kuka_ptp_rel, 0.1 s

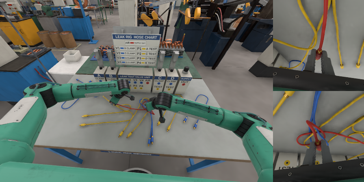R joints 57 35 -77 118 40 -78 52, 545 -57 900, 44 23 -87, -46 89 0, 14. L joints 73 32 -92 101 58 -106 144, 575 206 886, 11 46 -88, -97 25 1, 14. Torso joints 668. Base. Camera 137 6 1461, 70 5 -71, 7 -100 0

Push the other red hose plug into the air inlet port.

R: PTP_REL {A1 0.40, A2 2.20, A3 1.14, A4 -0.45, A5 1.35, A6 0.54, A7 -0.50}
R: GRIP(7.5)
L: PTP_REL {A1 1.21, A2 -2.16, A3 -0.78, A4 -0.62, A5 -1.07, A6 1.04, A7 -4.40}
L: GRIP(0.0)
